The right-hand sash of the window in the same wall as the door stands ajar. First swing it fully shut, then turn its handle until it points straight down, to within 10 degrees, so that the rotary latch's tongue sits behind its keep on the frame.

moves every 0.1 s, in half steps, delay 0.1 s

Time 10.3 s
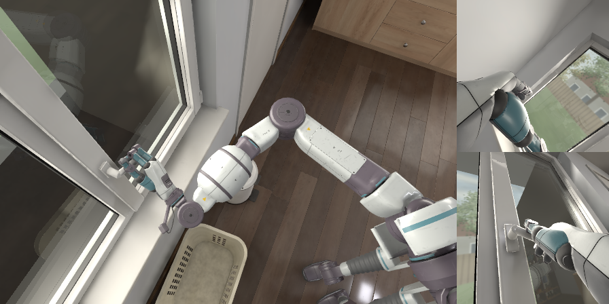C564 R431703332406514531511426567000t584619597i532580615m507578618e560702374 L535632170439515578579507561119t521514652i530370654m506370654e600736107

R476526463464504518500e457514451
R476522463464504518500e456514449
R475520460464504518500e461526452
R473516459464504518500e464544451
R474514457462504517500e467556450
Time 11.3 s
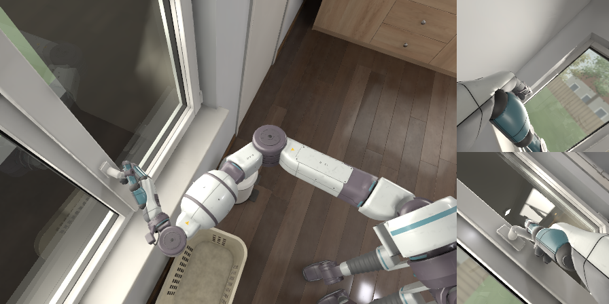C564 R424704319403502526525487596000t583619596i532579615m507578618e548719356 L535632170439515578579507561119t521514652i530370654m506370654e600735107

R477498464472502512500e476548442
R480498467479502508500e481538449
R480498470484502507500e482532452
R481498473487504506500e484528456
R483498474489504503500e485526459
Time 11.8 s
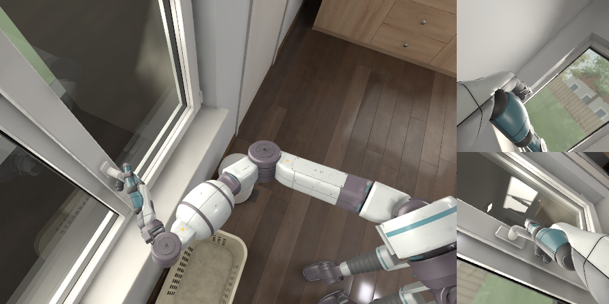C564 R422702314403497525525511596000t583620596i532579615m507578618e545730347 L535632170439515578579507561119t521514652i530370654m506370654e600735107

R485498475491502504500e486524461
R485498478492502502500e488520465
hold
hold
hold
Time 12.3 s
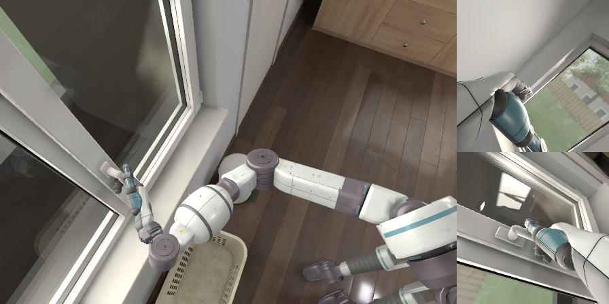C564 R422701313403496526525520595000t583620596i532579615m507578618e544735343 L535632170439515578579507561119t521514652i530370654m506370654e600735107

R491506488507502495500i500500501m500499501e494512483
R495510493515502490500i500507507m500508509e501524487
R498512496520502489500i501516512m500515513e506528490
R502512504520504489500i501517511m500518512e509528496
R514510515519502491500i501514507m500517508e517530507
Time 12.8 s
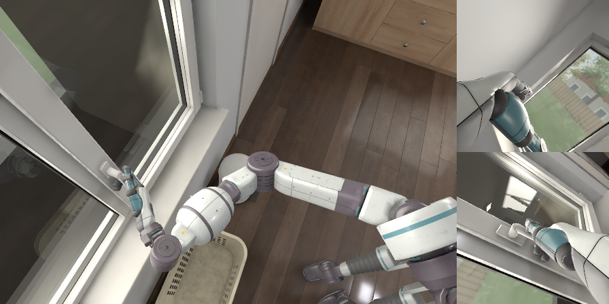C564 R422703312403498526525509596000t582620596i533591626m507589630e545739343 L534633169439515578579507561119t521514652i530370654m506370654e600736107

R528508523514502492500t501497503m500513505e525534517
R537500524t501498503m500508504e528534519
R543498518503500499500t500500501e527538513
R554498506t500500499e529550506
R566500495t499501499e533562496
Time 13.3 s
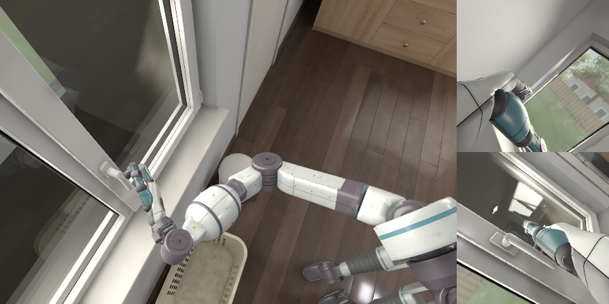C564 R430704317403500526526500597000t584617599i533601630m507605638e551748346 L534633170439515578579507561119t521514652i530370654m506370654e600736107

R583502481e534576481
R594500474e538588467
R599500470e540596452
R595498472e540594440
R578500478e536580442
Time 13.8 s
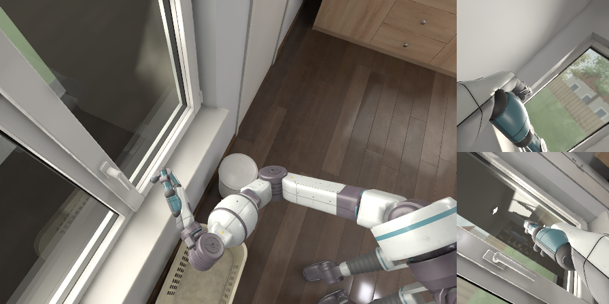C564 R452704312403501526526500597000t583618599i533601630m507606638e560767341 L534633170439515578579507561119t521514652i530370654m506370654e600736107

R556500484e527558451
R530502492e515532470
hold
R500500500
hold
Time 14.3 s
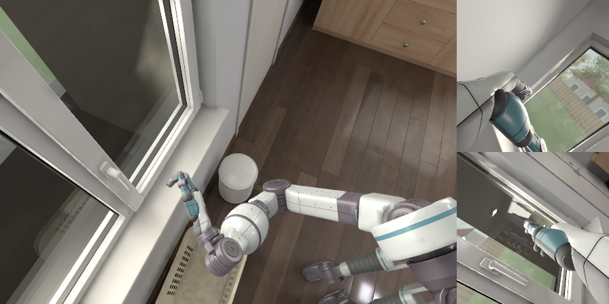C564 R462704310404500526526500596000t583618599i533601630m507606638e566779332 L534633170439515578579507561119t521514652i530370654m506370654e600736107

hold
hold
hold
R500500500
hold
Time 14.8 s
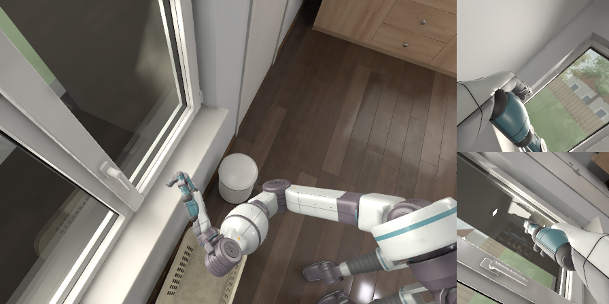C564 R462704310404500526526500596000t583618599i533601630m507606638e566779332 L534633170439515578579507561119t521514652i530370654m506370654e600736107

hold
hold
hold
hold
hold
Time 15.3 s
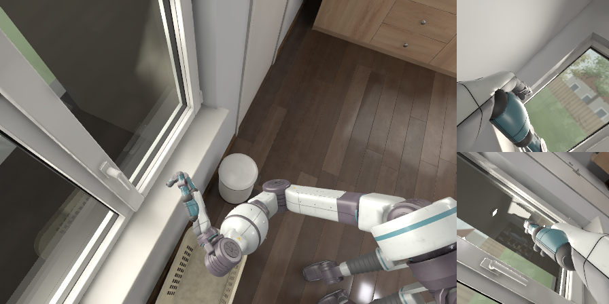C564 R462704310404500526526500596000t583618599i533601630m507606638e566779332 L534633170439515578579507561119t521514652i530370654m506370654e600736107

done
